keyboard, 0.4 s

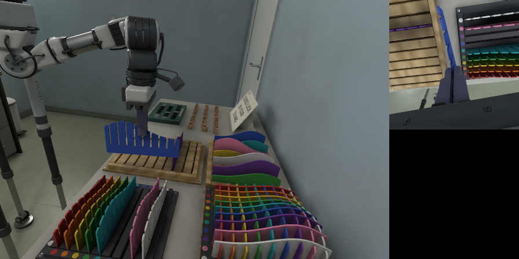R -109 245 488, 0 100 0, 0 0 -100, 2. Base. Camera 397, 4 43 90, 100 -10 0

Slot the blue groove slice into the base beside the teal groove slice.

> r9 s66 k1 q43 x2
